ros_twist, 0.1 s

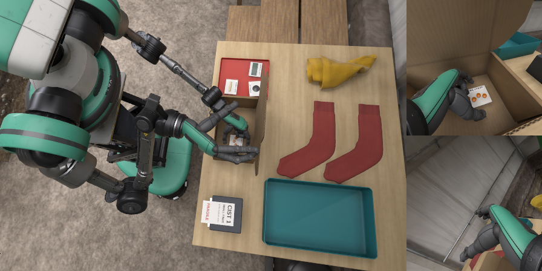R 518 -134 465, 90 44 -7, 44 -90 -1, 96, tips 15 -12 123, 21 106 124, 4 106 125, -13 107 122, -28 104 102. L 509 -46 21, 0 -58 -82, -100 0 0, 50, tips 15 -2 124, 15 -91 125, 6 -43 74, -10 -40 66, -22 -39 60. Base. Camera 501 -318 996, -13 28 -95, 99 12 -10

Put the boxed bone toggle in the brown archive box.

right_twist: {linear: {x: 0.000, y: 0.000, z: 0.000}, angular: {x: 0.00, y: 0.00, z: 0.00}}
right_gripper: {position: 0.096}
right_thumb: {thumb_x: 0.000, thumb_y: 0.000, thumb_z: 0.000}
right_index: {index_x: 0.000, index_y: 0.000, index_z: 0.000}
right_middle: {middle_x: 0.000, middle_y: 0.000, middle_z: 0.000}
right_ring: {ring_x: 0.000, ring_y: 0.000, ring_z: 0.000}
right_little: {little_x: 0.000, little_y: 0.000, little_z: 0.000}
left_twist: {linear: {x: -0.007, y: 0.030, z: 0.131}, angular: {x: 0.00, y: 0.00, z: 0.00}}
left_gripper: {position: 0.049}
left_thumb: {thumb_x: -0.001, thumb_y: -0.009, thumb_z: 0.000}
left_index: {index_x: 0.000, index_y: 0.012, index_z: 0.000}
left_middle: {middle_x: 0.000, middle_y: 0.000, middle_z: 0.000}
left_ring: {ring_x: 0.000, ring_y: 0.000, ring_z: 0.000}
left_little: {little_x: 0.000, little_y: 0.000, little_z: 0.000}
cmd_vel: {linear: {x: 0.000, y: 0.000}, angular: {z: 0.00}}
